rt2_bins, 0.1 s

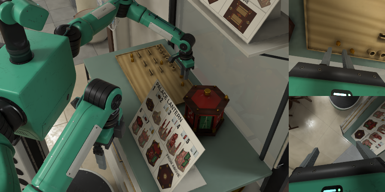R 455 -207 1308, 0 0 -100, 0 100 0, 110. L 507 607 925, 1 0 -100, -64 76 -1, 30. Base. Camera 733 -708 2064, -23 68 -70, 95 31 -2

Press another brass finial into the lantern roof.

0 128 128 128 128 128 128 0 128 128 122 128 128 128 185 128 128 128
